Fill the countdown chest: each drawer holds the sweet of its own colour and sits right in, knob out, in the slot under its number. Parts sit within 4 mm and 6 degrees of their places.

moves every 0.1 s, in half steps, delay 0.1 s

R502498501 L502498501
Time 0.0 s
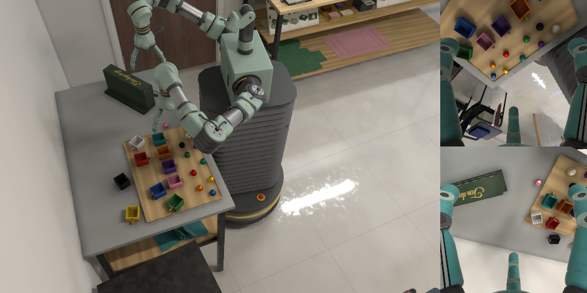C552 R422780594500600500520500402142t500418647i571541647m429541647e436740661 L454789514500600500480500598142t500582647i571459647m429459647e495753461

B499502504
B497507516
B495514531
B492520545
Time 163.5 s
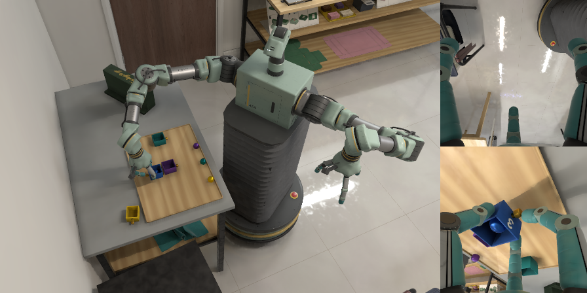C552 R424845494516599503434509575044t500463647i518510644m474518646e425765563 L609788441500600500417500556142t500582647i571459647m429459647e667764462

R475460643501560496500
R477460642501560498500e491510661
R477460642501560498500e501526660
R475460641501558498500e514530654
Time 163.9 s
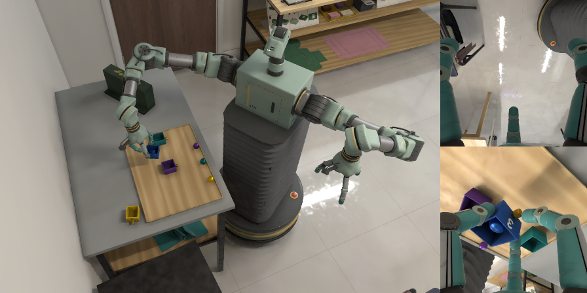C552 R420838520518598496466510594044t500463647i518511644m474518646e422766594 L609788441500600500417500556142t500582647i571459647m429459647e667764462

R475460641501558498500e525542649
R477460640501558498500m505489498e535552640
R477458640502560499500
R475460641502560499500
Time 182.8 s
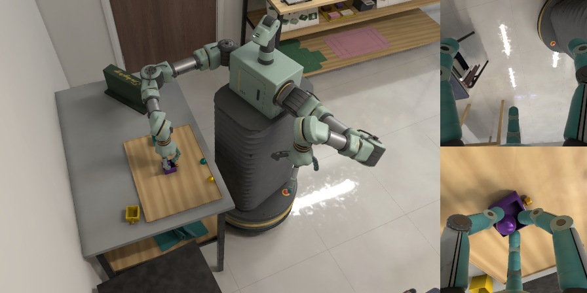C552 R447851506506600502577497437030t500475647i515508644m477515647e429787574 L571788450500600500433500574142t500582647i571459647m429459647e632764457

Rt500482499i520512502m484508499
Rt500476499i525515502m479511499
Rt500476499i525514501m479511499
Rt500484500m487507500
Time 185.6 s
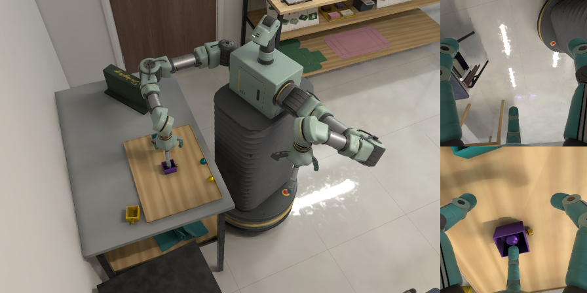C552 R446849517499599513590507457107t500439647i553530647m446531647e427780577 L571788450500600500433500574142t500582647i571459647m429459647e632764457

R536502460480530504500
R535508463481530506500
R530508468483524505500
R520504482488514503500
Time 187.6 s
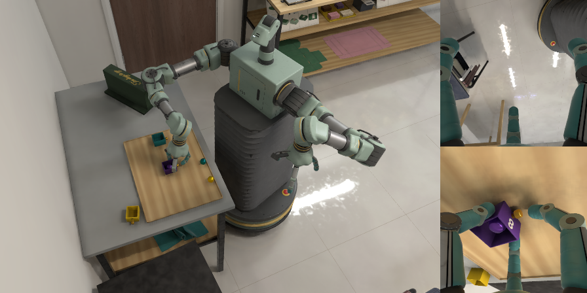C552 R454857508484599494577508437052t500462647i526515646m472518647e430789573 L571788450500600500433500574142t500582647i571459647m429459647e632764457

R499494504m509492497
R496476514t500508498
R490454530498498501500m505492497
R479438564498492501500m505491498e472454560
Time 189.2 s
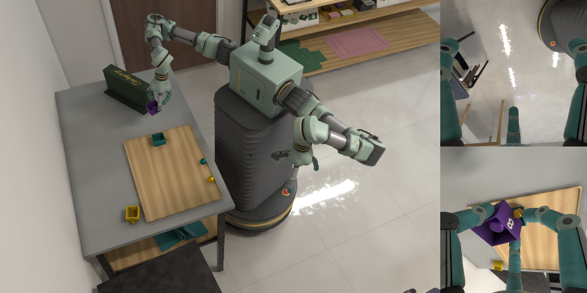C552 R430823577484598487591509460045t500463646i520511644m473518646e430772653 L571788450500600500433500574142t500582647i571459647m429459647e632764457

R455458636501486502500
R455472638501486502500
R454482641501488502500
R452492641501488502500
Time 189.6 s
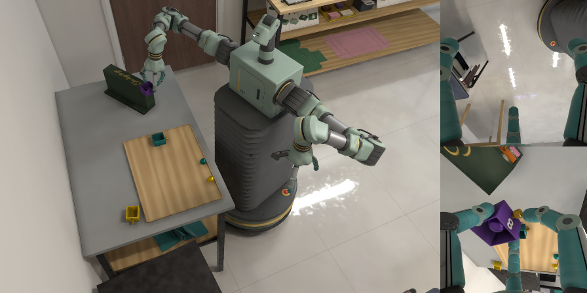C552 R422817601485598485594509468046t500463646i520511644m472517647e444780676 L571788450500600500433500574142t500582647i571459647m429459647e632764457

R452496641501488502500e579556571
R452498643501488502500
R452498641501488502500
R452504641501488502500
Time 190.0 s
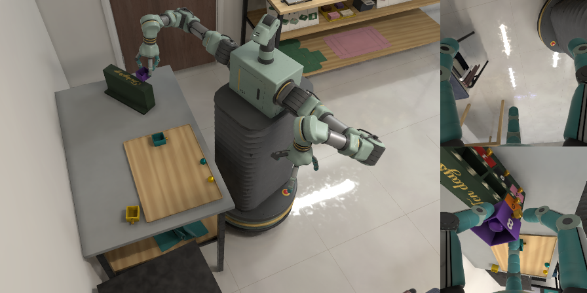C552 R413817627486597483596510475046t500463646i520511644m472517647e459789688 L571788451500600500433500574142t500582647i571459647m429459647e632764457

R454516634501486502500e553516532
R464544611502486501500e545520524
R473574577502488501500e536528516
R477592530502490501500
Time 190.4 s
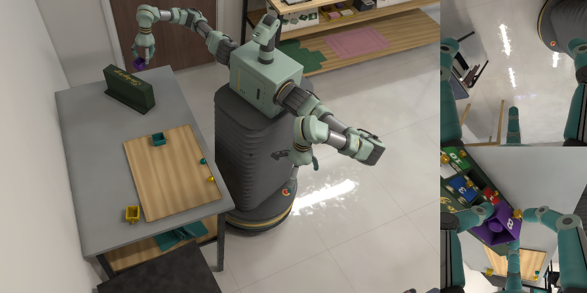C552 R406824647487597482598510483046t500463646i520511644m472517647e468793693 L571788451500600500433500574142t500582647i571459647m429459647e631764457

R477592494501492502500
R476564467
R476532461
R483508472
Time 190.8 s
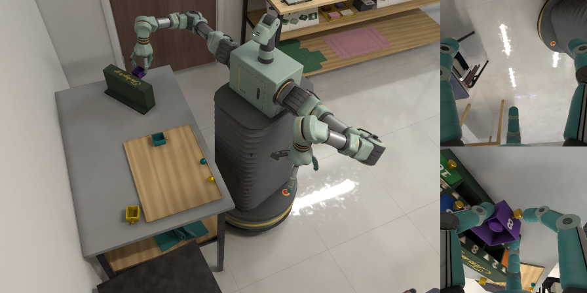C552 R401837644488598482599510487046t500463646i520511644m472517647e466795692 L571788451500600500433500574142t500582647i571459647m429459647e632763457

hold
hold
hold
hold
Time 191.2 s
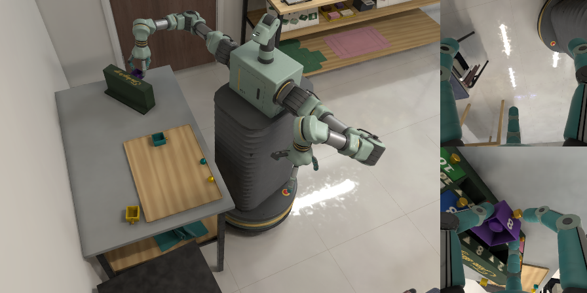C552 R400838642487597482599510486046t500463646i520511644m472517647e465794691 L571788451500600500433500574142t500582647i571459647m429459647e632763457

hold
hold
R501496498
R503496497
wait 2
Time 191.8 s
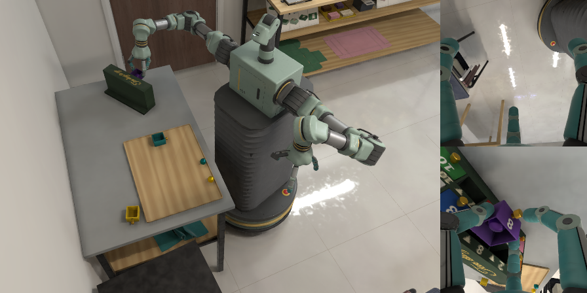C552 R400838642487597482599510486046t500463646i520511644m472517647e465794691 L571788451500600500433500574142t500582647i571459647m429459647e632763457

hold
R499498498498498499500
R496498495
R495496491t500507499m507490496
R495496489500498500500
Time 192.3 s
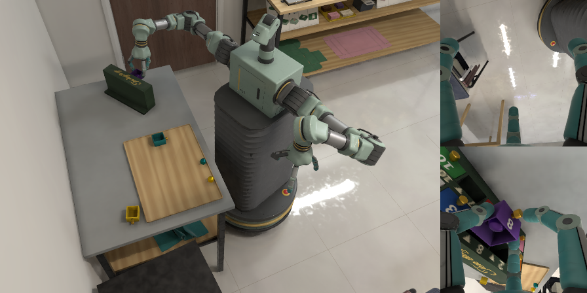C552 R400838641488597481599510487046t500463646i520511644m472517647e464794691 L571788451500600500433500574142t500582647i571459647m429459647e632763457

R494496487
R492498488
R492498488495500504500e492508494
R492498488492500507500
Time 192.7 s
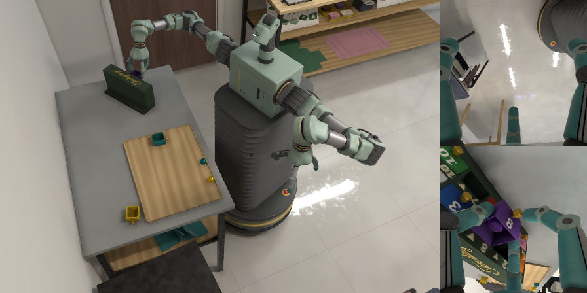C552 R398838639488597480599510488046t500462647i520511644m473516646e462793690 L571788450500600500433500574142t500582647i571459647m429459647e632763457

R494500487488502508500
R494498487488500510500
R494500487488500508500
R495500489490500507500
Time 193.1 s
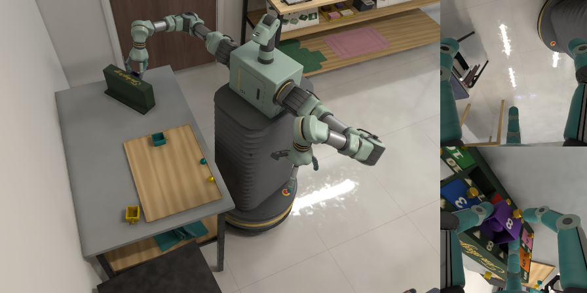C552 R396838636484595474598513487046t500462647i520511644m473516646e463796690 L571788451500600500433500574142t500582647i571459647m429459647e632764457

R493500492490500507500
R495498491492500507500
hold
R499496496
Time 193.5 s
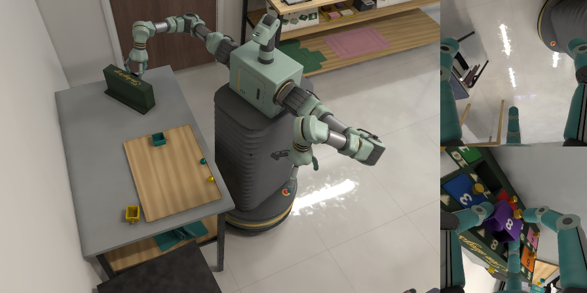C552 R395838634480593469598516486046t500462647i520511644m473516646e464798690 L571788451500600500433500574142t500582647i571459647m429459647e632764457

R499498498
hold
hold
hold
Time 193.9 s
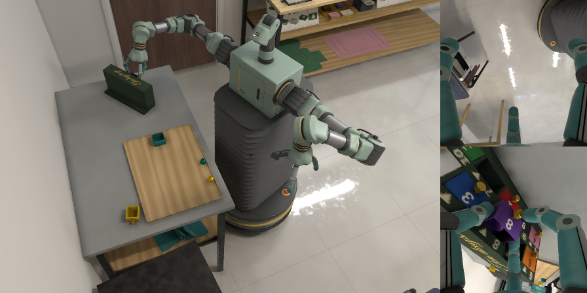C552 R395838634480593468598517486046t500461647i520511644m473517646e464798690 L571788451500600500433500574142t500582647i571459647m429459647e632764457

R502496501t500504499m503495499
R503496503t500501500m501500500
Rt500498500i501501500m499501500
Rt500497500i503502500m497501500
R506498505500498500500t500496500i504502500m496501500
R507498508501496502500t500494500i511506501m492503500
R512496519501490502500t500497500i513507502
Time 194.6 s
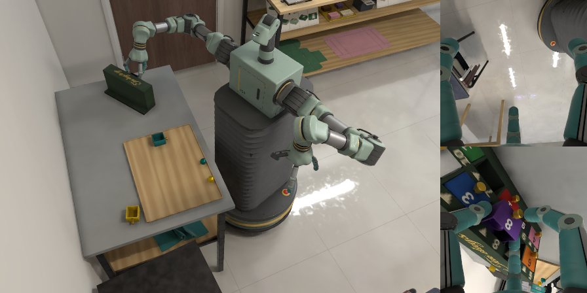C552 R395838634480593468598517487053t500458647i523513644m470519647e465798691 L571788450500600500433500574142t500582647i571459647m429459647e632764457

R517496528502486501500t500501500i511506502
R520498534502486501500
R521496529501484504500i504502501
R523498520501482502500e519508509
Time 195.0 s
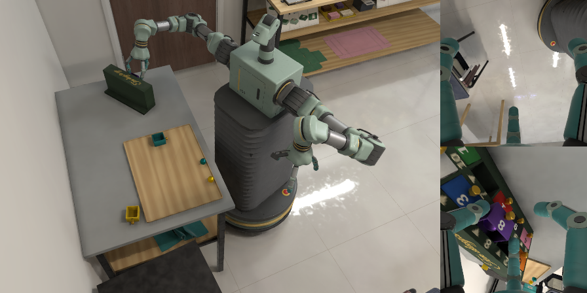C552 R398838639481593468598518494067t500457647i535520646m464521647e469799693 L571788451500600500433500574142t500582647i571459647m429459647e632764457

R526496509501480502500e514508506
R526498497500484500500e509506504
R525498486500490500500e507504502
R515498481
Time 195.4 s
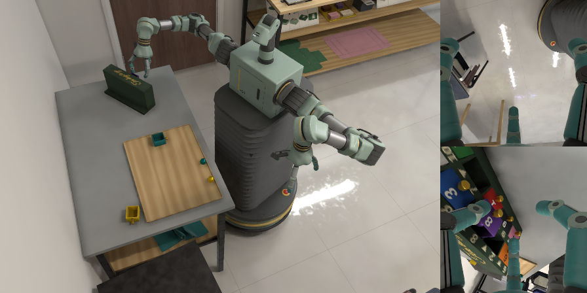C552 R402838640484593466598519505068t500457647i536521647m464521647e471800694 L571788451500600500433500574142t500582647i571459647m429459647e631763457

R502496479
R491496478
R487498477
R486498479
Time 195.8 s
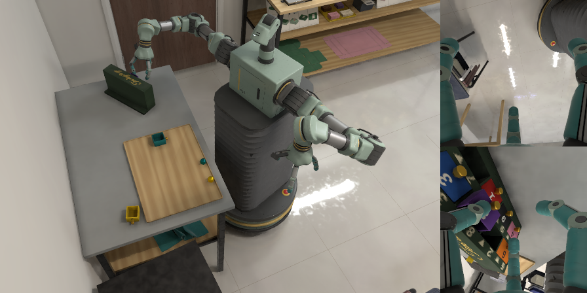C552 R402838636484593466598519506068t500458647i536521647m464521647e469799693 L571788450500600500433500574142t500582647i571459647m429459647e632764457

R487498483
R492496486
R495498491
R498496494
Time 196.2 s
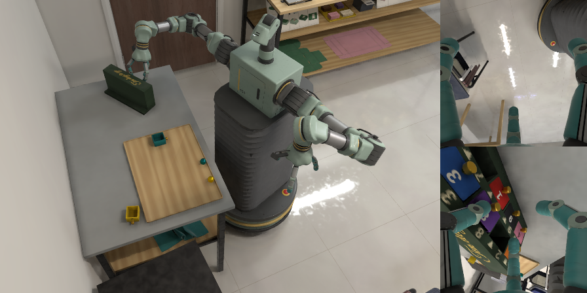C552 R400838633484593466598519506068t500458647i536521647m464521647e466798691 L571788450500600500433500574142t500582647i571459647m429459647e632764457

hold
hold
R516484520502502499500t500496500i503502500m496502500
R530468537502504499500t500491500i507504500m493503500e527510513
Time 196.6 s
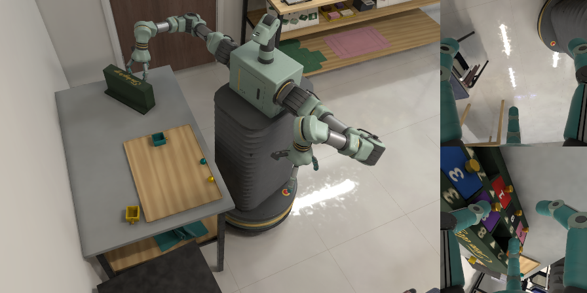C552 R399838633484593466598519506068t500458647i536521647m464521647e466798692 L571788451500600500433500574142t500582647i571459647m429459647e632764457

R533436534504508499500t500493500i506504500m494503500e518494511
R528412511507512496500e494478502
R537412464509516495500e467466487
R552434420510518493500e454466478
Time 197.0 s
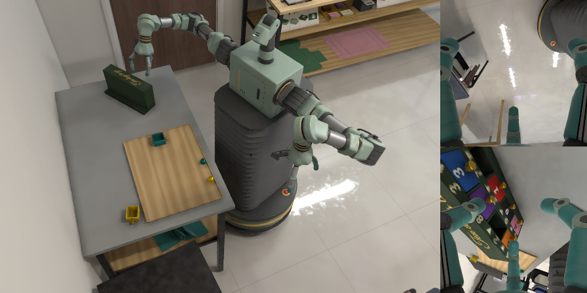C552 R405827637484594469598518501082t500450647i542524647m458524647e467795693 L571788451500600500433500574142t500582647i571459647m429459647e632764457

R560462386510518493500e441468469
R562484371508516493500
R562498363508516493500
R564506362508516493500
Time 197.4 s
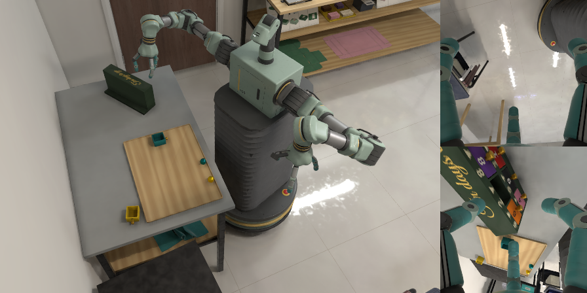C552 R413821620484596476599515492082t500450647i542525647m458524647e459791688 L571788450500600500433500574142t500582647i571459647m429459647e631764457

R564516364508518493500
R567524366508520491500
R569530367506520492500e406426380
R572532370505520490500e411432361
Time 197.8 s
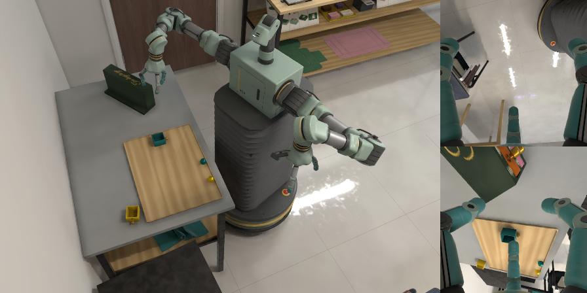C552 R426824592486598485597511481083t500450647i542525647m458524647e438776667 L571788450500600500433500574142t500582647i571459647m429459647e631764457

R575534374505520490500e419444345
R578534377507520490500e428460327
R585536377505518490500
R587534378505518490500
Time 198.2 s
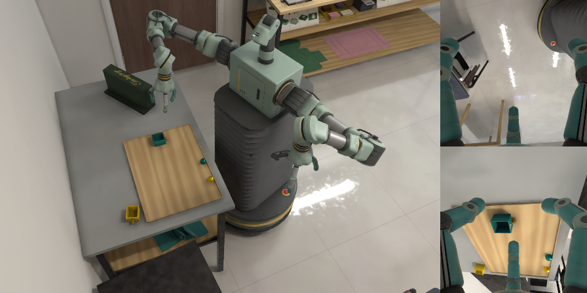C552 R440830570490599492595508469083t500450647i542525647m458524647e424767637 L571788450500600500433500574142t500582647i571459647m429459647e632764457

R591536384505520490500
R594536387505520490500
R598536392505520488500
R598536394505522488500e515536337
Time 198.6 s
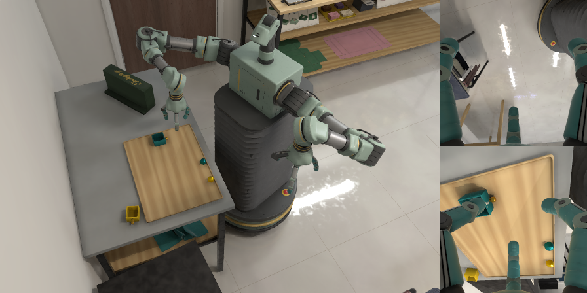C552 R457837548495600497591504458083t500450647i542525647m458524647e421770604 L571788450500600500433500574142t500582647i571459647m429459647e632764457

R601538397505522488500e529538343
R602540401505522488500
R597542405505522488500
R587540408503522489500
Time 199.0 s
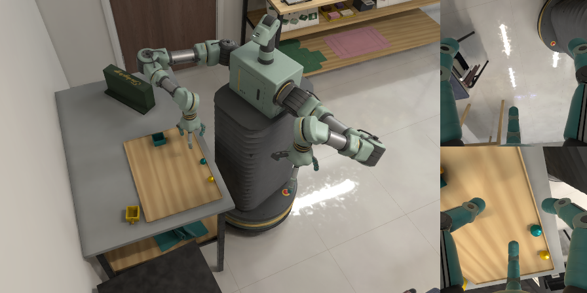C552 R475845530502600502584500446083t500450647i542525647m458524647e428778576 L571788450500600500433500574142t500582647i571459647m429459647e632764457

R565542425501516489500
R544538445500510492500
R523526470501506496500
hold
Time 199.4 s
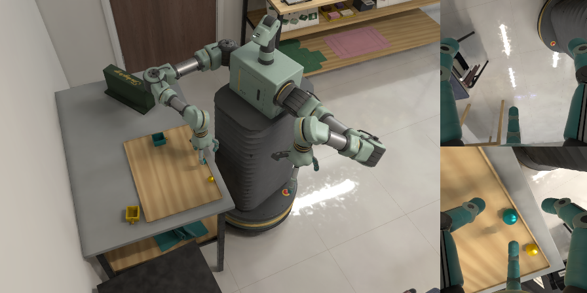C552 R487852516508600504579496438083t500450647i542525647m458524647e434786564 L571788450500600500433500574142t500582647i571459647m429459647e632764457

hold
hold
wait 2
R499498504
R497498505
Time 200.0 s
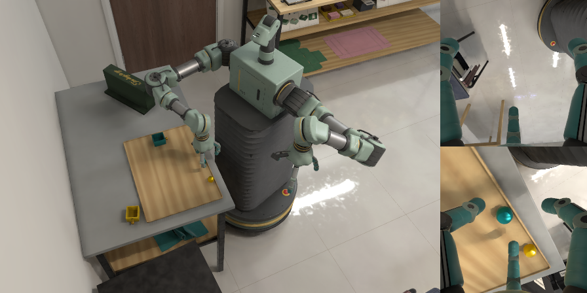C552 R488853515508600504578496438083t500450647i542525647m458524647e434786564 L571788450500600500433500574142t500582647i571459647m429459647e632764457

hold
hold
hold
R501510502t500504500i496498500m504498500
R501522504498500501500t500512500i490494500m510494500
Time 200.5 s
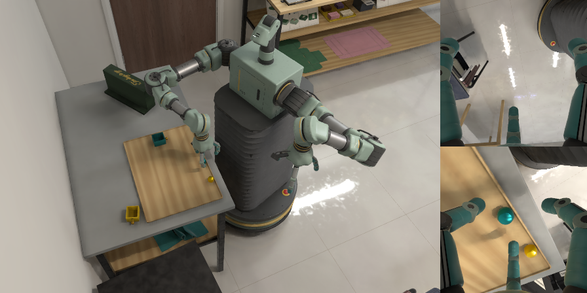C552 R487853516508600504578496438082t500450647i542525647m458524647e434786564 L571788450500600500433500574142t500582647i571459647m429459647e632764457

R501528504t500512500i490494500m510494500
R501524504t500512500i490494500m510494500
R501516502t500513500i489494500m511494500
R501510502t500513500i489494500m511494500
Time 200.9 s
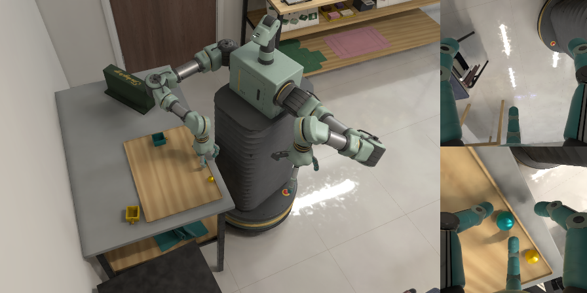C552 R487858516508600503578496438056t500465647i531518647m469518647e434790564 L571788450500600500433500574142t500582647i571459647m429459647e632764457

R501504502t500513500i489494500m511494500
Rt500513500i489493500m511494500
Rt500506500i490494500m510494500
Rt500503498i498499498m503497498
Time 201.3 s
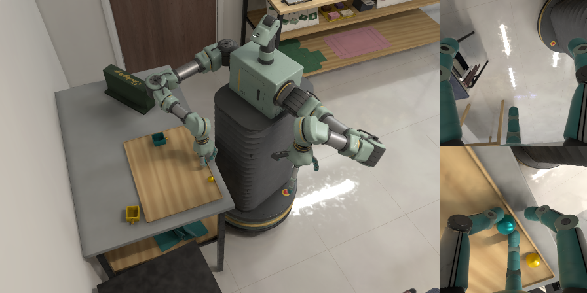C552 R487859516508600503578496438029t500478648i518511647m479513648e434790564 L571788450500600500433500574142t500582647i571459647m429459647e632764457

Rt500505496i497498497m507494495
R501496504t500506496i499499497m506494495
R495478506t500509497i496497498m509492496
R485458513m508492497
